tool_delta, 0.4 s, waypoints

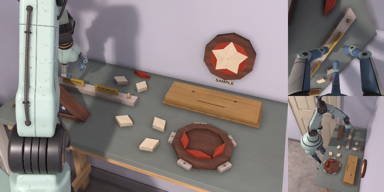R -273 647 1048, -2 93 37, 24 -35 90, 44, tips 0 -30 146, 26 14 147, -26 15 146. Base. Camera 1621, 1 59 80, 100 -1 0

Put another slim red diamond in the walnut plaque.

R600449526539488508501i500500500m500500500 B500500500
